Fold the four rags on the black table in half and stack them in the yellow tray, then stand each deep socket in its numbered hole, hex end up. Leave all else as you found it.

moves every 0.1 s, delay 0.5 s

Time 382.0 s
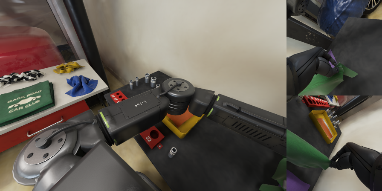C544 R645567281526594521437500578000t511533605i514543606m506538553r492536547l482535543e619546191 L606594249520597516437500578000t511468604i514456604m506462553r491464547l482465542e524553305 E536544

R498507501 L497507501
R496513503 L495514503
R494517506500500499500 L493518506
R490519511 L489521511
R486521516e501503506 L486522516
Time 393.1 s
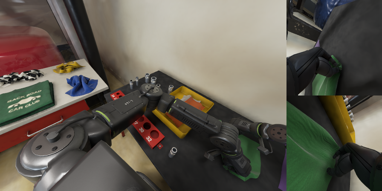C544 R620626314527594522437500578017t512518604i513559604m506536560r492534554l482533549e618565216 L589623271520597517437500578000t511469604i514456604m506462553r491464547l482465542e505572323 E536544

Rt500491502i499509502m500500502r500500502l500500502
Rt501491502i500509502r500500502
Rt502491501i500509501
Ri500510501m499500502
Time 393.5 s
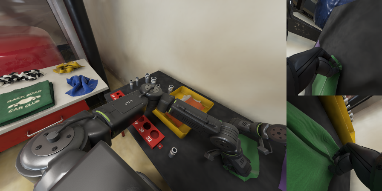C544 R620626314527594522437499578009t512524603i513555604m506536558r492534552l483533547e618566216 L589623271520597517437500578000t511469604i514456604m506462553r491464547l482465542e505572323 E536544

Rt502492500i500510500
Rt502492500i500510500
R499504500i499510500
hold
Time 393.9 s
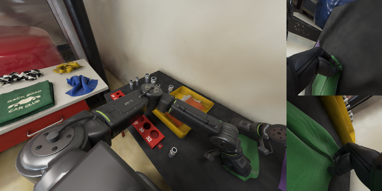C544 R620626314527594522437499578016t512519604i513558605m506536560r492534555l482533550e619566216 L589623271520597517437500578000t511469604i514456604m506462553r491464547l482465542e505572323 E536544

Rt501500501i500502501
R500503499t502507500i501493500m500500499r500500499l500500499
Rt502513498i502487498m501500497r500500497l500500498
Rt502516497i502484497
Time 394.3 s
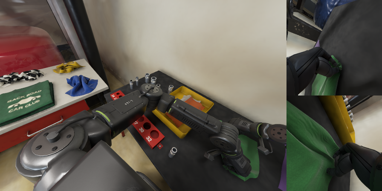C544 R620626314527594522437500578022t512515604i513564605m505536562r492534556l482533550e619565216 L589623271520597517437500578000t511469604i514456604m506462553r491464547l482465542e505572323 E536544

Rt502516497i502484497m500500497l501500498
Rt502511498i502487498m500500497r500500498l501500498
R500503499t501508498i501489498r500500498
Rt501506499i502489498m500500497r500500498l500500498
Rt500505499r500500498l500500498
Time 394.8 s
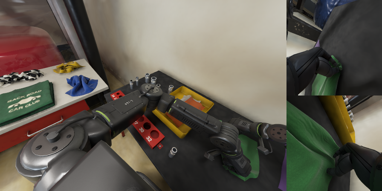C544 R620626314527594522437500578022t511516604i512566605m505536562r492534555l482533549e619566217 L589623271520597517437500578000t511469604i514456604m506462553r491464547l482465542e505572323 E536544

Rt500504499i501490497m500500497r500500498
R501504498t500504499r500500498l500501498
Rt500501500i501493498m500501498r500501498
Rt500504499i501491498
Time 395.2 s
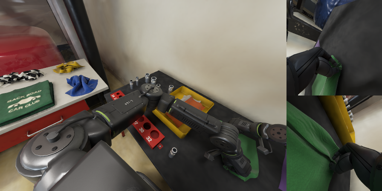C544 R620626314526594522437499578001t513532602i513554604m505536557r492534552l483533547e619566216 L589623271520597517437500578000t511469604i514456604m506462553r491464547l482465542e505572322 E536544

Ri502490498m500501499l500501499
Rr499501499
Rt500503499i501492498m500501500
R501505498499500500500t500501500i501495499
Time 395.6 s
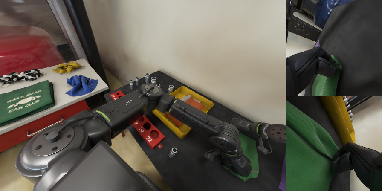C544 R620627314526594522437499578000t513535601i513551603m505536554r492534549l482534544e619566216 L589623271520597517437500578000t511469604i514456604m506462553r491464547l482465542e505572322 E536544

Rt500499501i500497500m500500501r500501500
Rt500497501i500499500m500500502r500500501l500500501
Rm500499503r500500502l500499502
Rt500497501i500499500m500499504r500499503l500499503
Ri500500501m500499504r500499503
Rm500500503r500499503l501499502
R501504499t500501500i501497499m500500503l501500502
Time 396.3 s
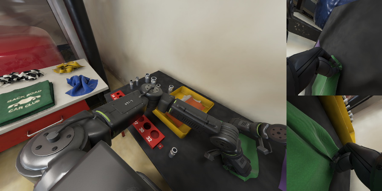C544 R620626314526594522437499578000t513534602i513550604m506538553r491535548l482535543e619566217 L589623271520597517437500578000t511469604i514456604m506462553r491464547l482465542e505572323 E536544

R501504499t500507498i501492497m500501500r500501500l500500501
Rt501511496i502487495m500500498r500501498l500501499 L500500500
R500503498t501511496i502488496
Rm500500497r500500498l501501498
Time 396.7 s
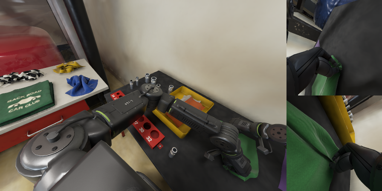C544 R620626314526594523437499578000t513532603i513551605m506536557r492534551l482534546e619566217 L589623271520597517437500578000t511469604i514456604m506462553r491464547l482465542e505572323 E536544

R500503498r500500498
Rm500500498l500500498
Rm500500498r500501498l500500498
hold
Rm500501498r500501498l500501499
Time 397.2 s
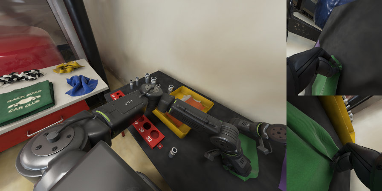C544 R620626314526594522437499578000t513534602i513550604m506537557r492535550l482534546e619566217 L589623271520597517437500578000t511469604i514456604m506462553r491464547l482465542e505572322 E536544

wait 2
R501501498 L499499500
R501500498 L499498500
R502497499 L499497500
R502495499 L499495500500501500500
R503492499 L498493501
R502488499t501505498i501491497 L497492501
R502486499499500499500t501500500i501496499 L497491501
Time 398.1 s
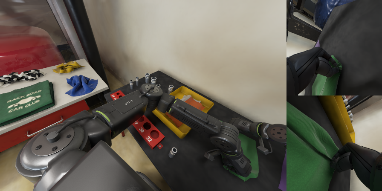C544 R620626314526594522437499578000t513535602i513550604m506538552r492536547l482535543e619566216 L589623271520597517437500578000t511469604i514456604m506462553r491464547l482465542e505572322 E536544

R502486499t500499501i500497500m500500501 L497491501
R503486499r500500501l500499501 L496491502499500500500
R503487499t500501500i500497499m500500502 L496491502
R502487499t500503500i500496499 L496491502
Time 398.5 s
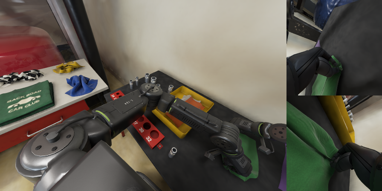C544 R621625314526594522437500578000t513536602i514548604m506538552r492536547l482535543e618565216 L588622271520597516437500578000t511469604i514456604m506462553r491464547l482465542e504571323 E536544

R502489499i501496499 L496492502
R501491499r500500501 L497493501
R501493499i501495498 L497495501
Rt500504499 L498496500
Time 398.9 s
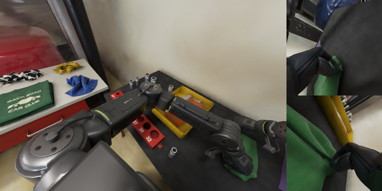C544 R622621313527594521437501578000t513534603i514548605m506538553r492536547l482535543e619563216 L588619272520597516438500578000t511469604i514456604m506462553r491464547l482465542e504570323 E536544

hold
hold
hold
hold
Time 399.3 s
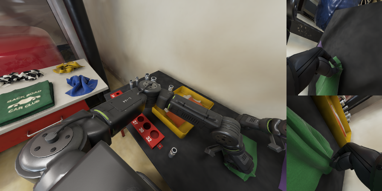C544 R623618313527594521437501578000t513535604i514548605m506538554r492536548l482534544e619562215 L587617272520597516438500578000t511469604i514456604m506462553r491464547l482465542e503569324 E536544

hold
hold
hold
R499497500 L498497500
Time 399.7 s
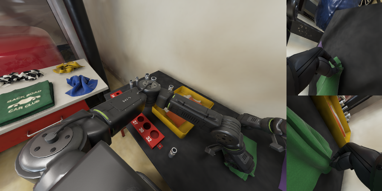C544 R623617313527594521437501578000t513535604i514548605m506538554r492536549l482534544e619562215 L587616272520597516438500578000t511469604i514456604m506462553r491464547l482465542e503568325 E536544

R499494500 L498495501
R499490500 L497491502
R499487500501500500500 L496488502
R499483500 L495484503
R500480500 L495482503e498486504
R500478499 L495480503e498485504
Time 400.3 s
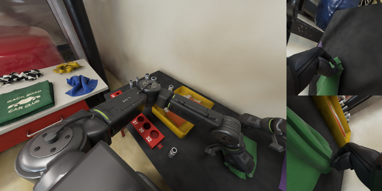C544 R623617313527594521437501578000t513535604i514548605m506538554r492536549l482534544e619562215 L587616272520597516438500578000t511469604i514456604m506462553r491464547l482465542e503568325 E536544

R500478499 L495479503e497487504
R500478499 L495479503
R500477500 L495478503
R499478500 L495478503
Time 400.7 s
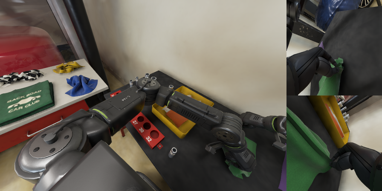C544 R624613313527594521437500578000t513535604i514548605m506538554r492536549l482534544e619561214 L586612273520597516438500578000t511469604i514456604m506462553r491464547l482465542e502567325 E536544

R499478500 L495478504501499500500
R499477500e500490500 L495478503
R499477499e501489501 L495478503
R499477499 L496479502
